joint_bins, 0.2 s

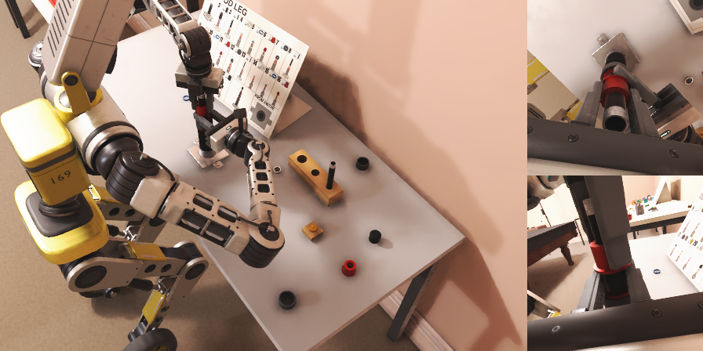R joints 53 51 -78 112 -19 40 -101, 333 3 161, -18 98 0, 98 18 0, 25. L joints 104 16 -88 109 -75 91 -46, 333 -1 194, -1 1 -100, 65 -76 -1, 33. Torso joints 270. Base. Camera -117 -929 1186, 35 51 -78, 82 -57 0

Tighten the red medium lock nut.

128 128 128 128 128 128 128 0 125 128 130 129 125 129 45 1 127 128 128 128
